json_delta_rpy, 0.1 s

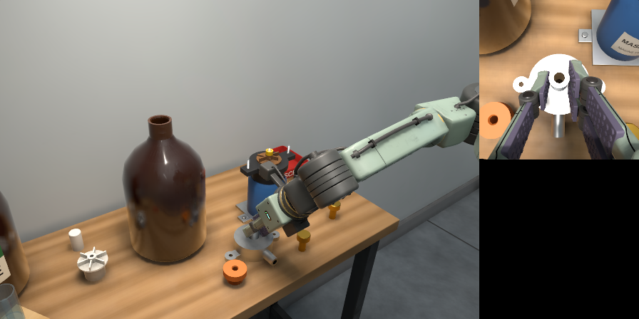R 628 242 61, 58 19 -79, 31 -95 0, 21. Base. Camera 50 493 584, 81 -30 -51, -33 -94 3

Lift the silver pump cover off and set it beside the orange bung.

{"arm": {"position": {"x": 0.5, "y": -0.1, "z": -0.6}, "rotation": {"roll": 0.1, "pitch": 0.0, "yaw": 0.0}, "grip": 0.34}}
